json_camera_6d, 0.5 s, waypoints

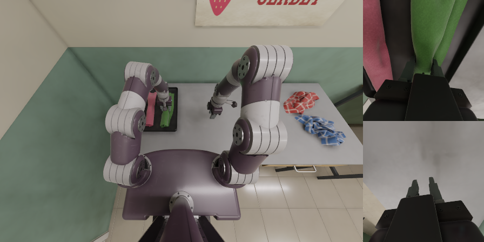R 191 -40 757, 0 46 89, 0 -89 46, 30. L -112 -89 886, 0 46 89, 100 1 -1, 42. Base. Head 0 62. Camera 1565, 0 -47 -88
{"right": {"position": [0.191, -0.040, 0.757], "rotation": [-1.000, 0.002, -0.005, -0.004, -0.887, 0.463], "gripper": 0.030}, "left": {"position": [-0.112, -0.089, 0.886], "rotation": [0.015, -0.887, 0.462, 1.000, 0.013, -0.007], "gripper": 0.042}, "base": [0.000, 0.000, 0.000], "head": [0.001, 1.083]}

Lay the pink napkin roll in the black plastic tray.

{"right": {"position": [0.191, -0.040, 0.757], "rotation": [-1.000, 0.002, -0.005, -0.004, -0.887, 0.462], "gripper": 0.030}, "left": {"position": [-0.113, -0.088, 0.886], "rotation": [0.015, -0.887, 0.462, 1.000, 0.013, -0.007], "gripper": 0.032}, "base": [0.000, 0.000, 0.000], "head": [0.001, 1.083]}
